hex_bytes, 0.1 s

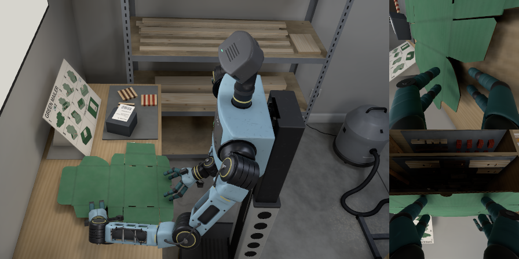R -29 1302 959, -81 58 -5, 7 0 -100, 95, tips 19 -56 131, 19 56 131, -19 55 131, -19 -56 131. L -301 1281 797, -23 66 72, 13 75 -65, 49, tips 19 33 131, 19 -33 131, -19 -33 131, -19 33 131. Base. Camera 1324, 4 70 71, 100 -6 0

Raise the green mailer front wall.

7F57FD80080080080022F8008008008008008008008008008008008008157B585C88B7F080693A8007DF8008008217FE8008228008007D97FC800800800
